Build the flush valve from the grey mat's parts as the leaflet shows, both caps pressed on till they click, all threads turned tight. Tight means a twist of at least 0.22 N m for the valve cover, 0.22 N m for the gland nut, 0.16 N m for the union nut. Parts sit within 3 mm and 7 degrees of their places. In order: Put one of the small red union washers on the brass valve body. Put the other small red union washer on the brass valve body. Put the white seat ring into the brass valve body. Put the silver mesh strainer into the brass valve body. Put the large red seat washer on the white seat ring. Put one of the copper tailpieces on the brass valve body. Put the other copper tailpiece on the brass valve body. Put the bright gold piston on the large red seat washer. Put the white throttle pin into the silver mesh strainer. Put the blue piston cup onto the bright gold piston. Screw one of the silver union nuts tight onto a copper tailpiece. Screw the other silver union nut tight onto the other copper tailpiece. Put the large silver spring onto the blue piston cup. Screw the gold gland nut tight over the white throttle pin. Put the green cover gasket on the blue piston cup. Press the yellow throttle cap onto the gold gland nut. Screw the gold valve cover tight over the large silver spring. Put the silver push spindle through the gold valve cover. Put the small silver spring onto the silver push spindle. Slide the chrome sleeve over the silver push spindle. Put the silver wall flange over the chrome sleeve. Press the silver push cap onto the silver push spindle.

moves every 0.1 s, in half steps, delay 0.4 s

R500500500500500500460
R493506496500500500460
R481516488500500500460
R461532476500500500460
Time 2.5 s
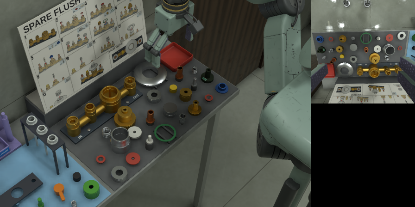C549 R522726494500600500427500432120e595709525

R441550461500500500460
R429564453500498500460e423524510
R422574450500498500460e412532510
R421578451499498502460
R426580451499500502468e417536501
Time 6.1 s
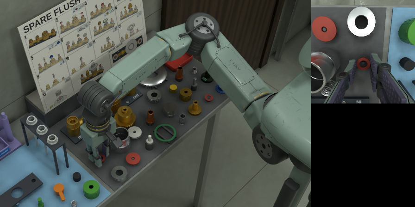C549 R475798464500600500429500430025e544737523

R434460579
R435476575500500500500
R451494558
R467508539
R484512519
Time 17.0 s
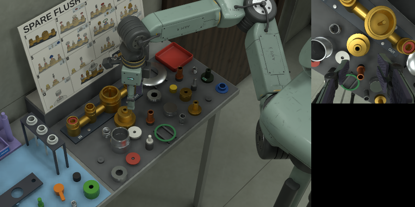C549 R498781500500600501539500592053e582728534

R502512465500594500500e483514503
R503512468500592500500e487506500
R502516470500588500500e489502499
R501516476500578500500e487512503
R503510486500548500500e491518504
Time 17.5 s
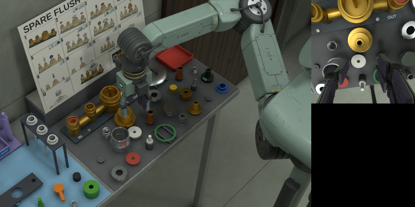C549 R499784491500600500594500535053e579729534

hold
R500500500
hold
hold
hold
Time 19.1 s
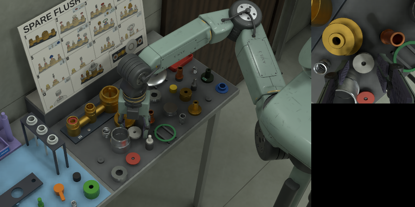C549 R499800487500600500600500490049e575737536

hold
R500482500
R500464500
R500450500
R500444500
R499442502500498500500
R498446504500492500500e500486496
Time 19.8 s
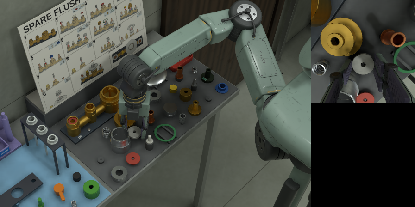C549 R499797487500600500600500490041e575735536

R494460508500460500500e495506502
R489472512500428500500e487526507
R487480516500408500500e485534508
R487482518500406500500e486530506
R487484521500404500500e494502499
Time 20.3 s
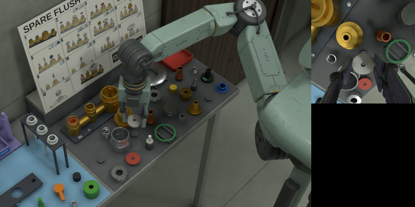C549 R499784488500600500600500495041e576731535

R487486522501406498500e497490496
R487488522500404500500e492502498
R485488521500404500500e496496498
R484490523500404500500e496496498
R485490521502404501500e500486496
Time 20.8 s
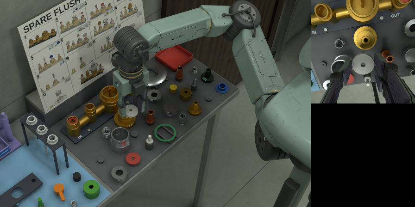C549 R496779492500600500573500568041e573735535

R484490523502406501500e497492496
R484490523500404500500e492502498
R484492523500404500500e495496497
R484494523500404500500e495494497
R486492524502406501500e492502498
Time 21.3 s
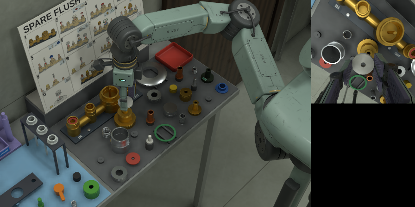C549 R492776498500600500498500600041e572734535

R484496523500404500500e495496497
R484496523500404500500e495496497
R484494523500406500500e489506499
R484498523500406500500e490502497
R483502525500404500500e493496496
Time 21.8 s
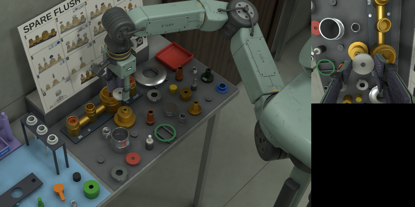C549 R488774504500600500424500565041e570734534

R486502524502404501500e492502498
R486504524502404501500e492502498
R485510521500410500500e495498497
R487512518500418500500e494502499
R493508510500448500500
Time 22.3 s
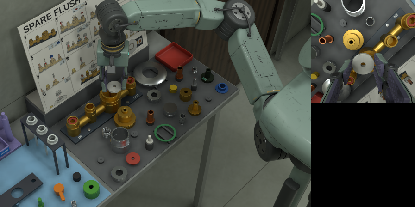C549 R484773510500600500401500487041e568734534

hold
R500500500
hold
R500502500
R500512500
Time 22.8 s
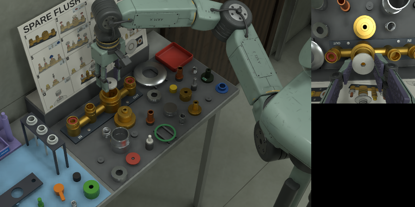C549 R481775515500600500428500430041e567735533

R500522500
R500524500
R500520500
R500518500
R500522500
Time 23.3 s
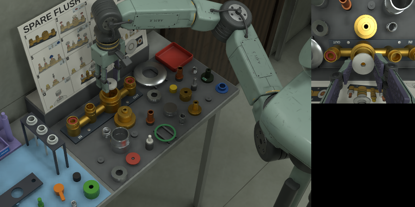C549 R481778514500600500428500430041e567736534

R500522500
R500520500
R500512500
hold
R500500500500498500500
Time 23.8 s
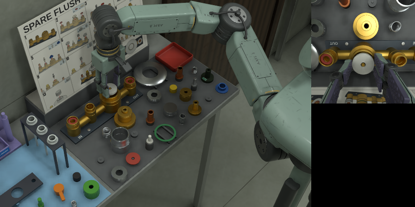C549 R481783514500600500428500430041e567739535

hold
hold
R500500500500500500509
hold
hold
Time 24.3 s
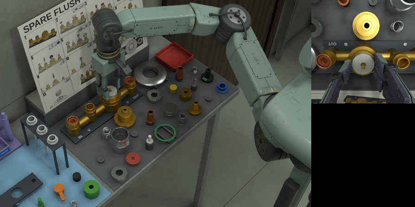C549 R481785514500600500429500430041e567740535

hold
hold
hold
R505486498
R516472495
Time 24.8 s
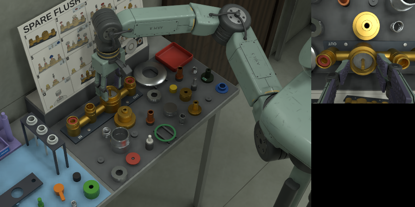C549 R481785514500600500429500430050e567740535

R547462488
R575466480500500500480
R598482475
R607498474
R612512469
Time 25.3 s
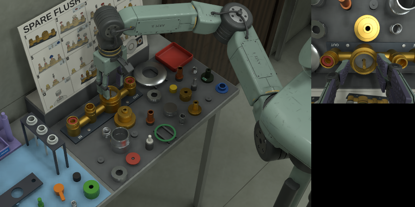C549 R485780513500600500429500430051e571737535

R612520469
R609528470e602500498
R608536472e609488488
R601546473e601500486
R586550476
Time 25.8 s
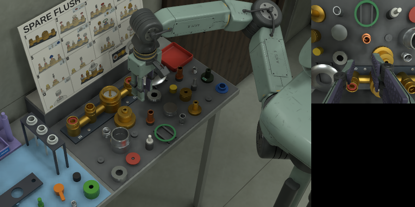C549 R511780506499600501429500430031e594738538

R558548482
R534540490
R513522497
hold
hold
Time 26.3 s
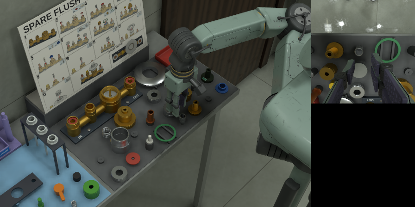C549 R534791500500600500429500430031e617740536

hold
R500506500
R502514501
R502516501
R500514500500500500486
R500508500
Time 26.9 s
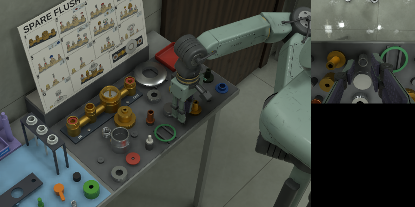C549 R536794500500600500429500430031e618742536

R500504500
hold
hold
hold
hold
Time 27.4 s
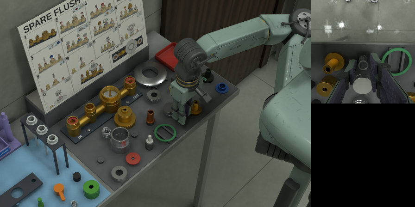C549 R536797500500600500429500430018e618743536

R500484500
R493466501
R469444500
R441434502
R415436500
R399446501
R390458501
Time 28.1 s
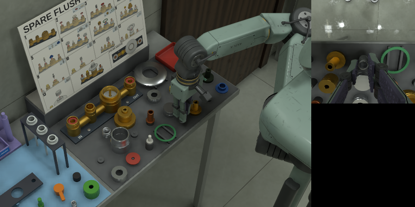C549 R535792500500600500429500430018e616740536

R387466501
R384472500
R381476501
R383484501
R385488502
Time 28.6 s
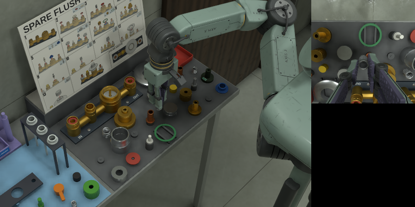C549 R512778500501600500429500430018e590731536

R386496503
R394502502
R420510502
R445514502
R474512503
